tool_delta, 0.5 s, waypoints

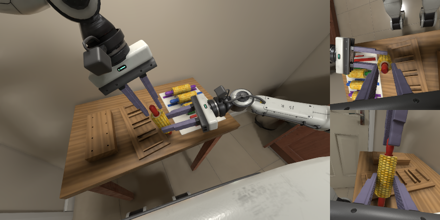R -1 343 238, -93 34 -11, -12 0 99, 42. L -40 254 233, 34 94 4, -87 33 -36, 34. Base. Head -16 49. Camera 422, 0 75 66, 100 0 0

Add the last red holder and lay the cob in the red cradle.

R503501495500498499498 L504561425472493501540 B500500500
